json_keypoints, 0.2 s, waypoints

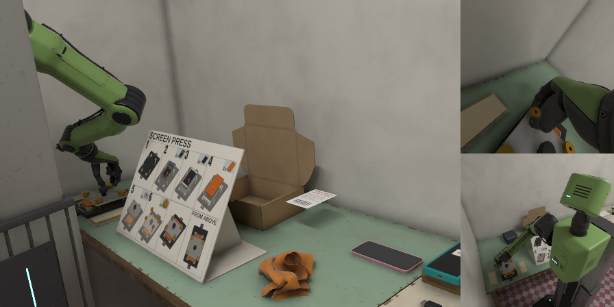R 270 -490 52, 1 -5 -100, 11 -99 5, 23, tips 15 29 124, 24 68 125, 6 67 126, -10 42 57. Base. Camera -1096 345 528, 66 -70 -26, -74 -66 -10
{"arm": {"points": [269.5, -483.6, 171.7, 268.0, -468.3, 50.7, 272.7, -511.0, 52.9], "thumb": [15.2, 29.1, 123.9], "index": [24.0, 67.5, 125.4], "middle": [5.7, 66.6, 125.6], "ring": [-10.2, 41.8, 56.6]}, "base": [0.0, 0.0, 0.000]}

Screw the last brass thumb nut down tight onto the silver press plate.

{"arm": {"points": [267.4, -487.4, 171.6, 256.8, -472.2, 51.1, 282.3, -507.1, 52.2], "thumb": [14.3, 29.1, 123.9], "index": [24.0, 68.2, 125.4], "middle": [5.6, 67.2, 125.6], "ring": [-10.2, 41.7, 56.7]}, "base": [0.0, 0.0, -0.001]}
